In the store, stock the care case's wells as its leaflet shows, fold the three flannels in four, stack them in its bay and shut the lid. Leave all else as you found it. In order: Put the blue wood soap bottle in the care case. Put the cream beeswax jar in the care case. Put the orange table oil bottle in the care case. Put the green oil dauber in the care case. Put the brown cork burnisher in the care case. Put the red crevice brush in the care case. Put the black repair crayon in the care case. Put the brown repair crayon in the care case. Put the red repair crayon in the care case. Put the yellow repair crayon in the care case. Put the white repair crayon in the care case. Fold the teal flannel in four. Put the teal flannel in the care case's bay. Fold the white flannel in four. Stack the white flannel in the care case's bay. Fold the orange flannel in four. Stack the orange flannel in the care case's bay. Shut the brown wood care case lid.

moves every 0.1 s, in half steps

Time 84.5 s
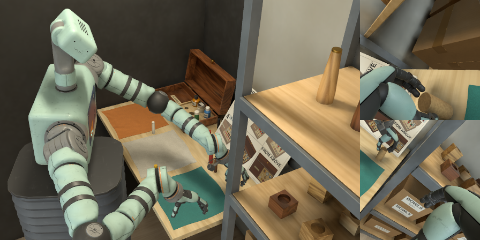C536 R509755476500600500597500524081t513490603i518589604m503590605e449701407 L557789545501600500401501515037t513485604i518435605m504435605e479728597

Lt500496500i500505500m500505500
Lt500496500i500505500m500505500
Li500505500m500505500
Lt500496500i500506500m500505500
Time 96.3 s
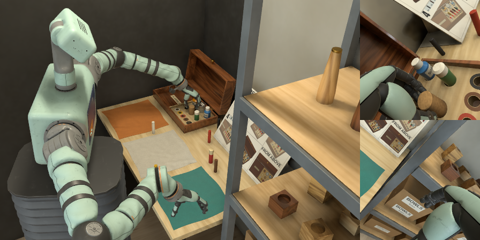C536 R509755477500600500597500524081t513490603i518589604m503590605e449701407 L516787675501600496400501502027t512483605i518440606m503446603e428714665

Lt500499500m500496501
hold
Lm500496501
hold
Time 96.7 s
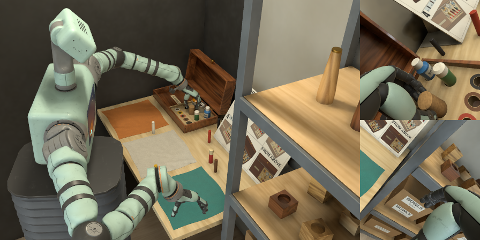C536 R509755477500600500597500524081t513490603i518589604m503590605e449701407 L516787675501600496400501502027t513483605i518440606m503445604e428714665

hold
L498480499t500503500i500497500m500490502
L499458497i500496500m500488502
L501446485m500493501
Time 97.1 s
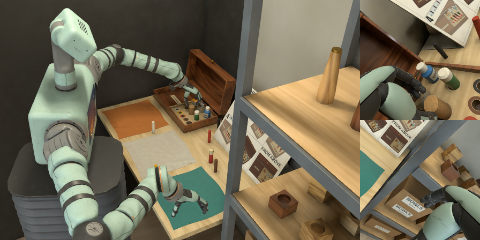C536 R509755477500600500597500524081t513490603i518589604m503590605e449701407 L517781675501600496400501502035t512485605i518437606m503435605e427711667

L504446470m500499500
L509464448
L516484427500498500500m500502500
L517494419502496501500
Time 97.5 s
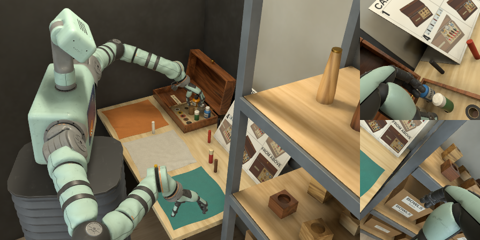C536 R509755477500600500597500524081t513490603i518589604m503590605e449701407 L520776662500600497400500501036t512485605i518436606m503436605e427706668

L517496419
L517496419500498500500
L517496419500496500500
L517496419
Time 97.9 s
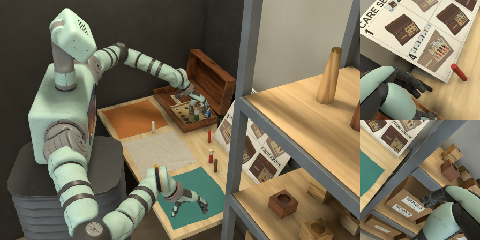C536 R509755477500600500597500524081t513490603i518589604m503590605e449701407 L524775645500600498400500498036t512485605i518436606m503436605e432709666

L517496419500498500500
L517498419500498500500
L517498419500496500500
L517496419
